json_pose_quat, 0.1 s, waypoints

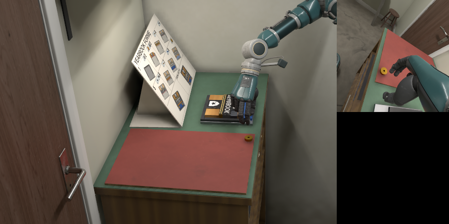R 386 -251 73, 1 2 -100, 40 92 2, 49, tips 15 15 125, 23 79 126, 6 79 126, -10 40 66, -21 39 60. Base. Camera 476 1348 1096, 9 -85 -52, -99 -6 -9
{"arm": {"position": [0.386, -0.251, 0.073], "rotation": [0.002, 0.202, 0.979, 0.011], "gripper": 0.049, "thumb": [0.015, 0.015, 0.125], "index": [0.023, 0.079, 0.126], "middle": [0.006, 0.079, 0.126], "ring": [-0.010, 0.040, 0.066], "little": [-0.021, 0.039, 0.060]}, "base": [0.000, 0.000, 0.000]}

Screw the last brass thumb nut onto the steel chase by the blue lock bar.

{"arm": {"position": [0.389, -0.213, 0.070], "rotation": [-0.001, 0.111, 0.994, 0.002], "thumb": [0.015, 0.014, 0.125], "index": [0.023, 0.079, 0.125], "middle": [0.006, 0.078, 0.126], "ring": [-0.010, 0.041, 0.066]}, "base": [0.001, 0.000, 0.000]}
